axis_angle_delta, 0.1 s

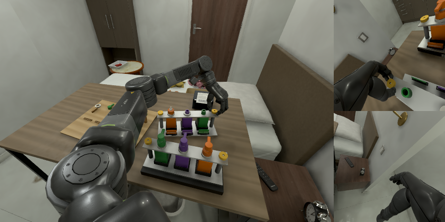R 366 -335 1191, 0 0 -100, 100 0 0, 96, tips 15 -12 123, 21 106 124, 4 106 125, -13 107 122, -28 104 102. L 551 370 970, 0 0 -100, -27 96 0, 24, tips 15 -27 125, 24 -67 125, 6 -66 125, -9 -41 59, -21 -40 54. Base. Head 54 37. Camera 63 70 1396, 44 65 -62, 81 -59 -3

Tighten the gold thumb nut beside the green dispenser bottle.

right position: -0.1 0.0 0.0; rotation: 0.85 0.51 0.13 0.1; thumb: 0.0 0.0 0.0
left position: -0.1 0.0 0.1; rotation: 0.32 0.21 -0.92 0.2; gripper: 2.9; thumb: 0.0 0.1 0.0; index: 0.0 -0.2 0.0; middle: 0.0 -0.2 0.0; ring: 0.0 0.0 -0.1; little: 0.0 0.0 0.0
base: 0.0 0.0 0.0
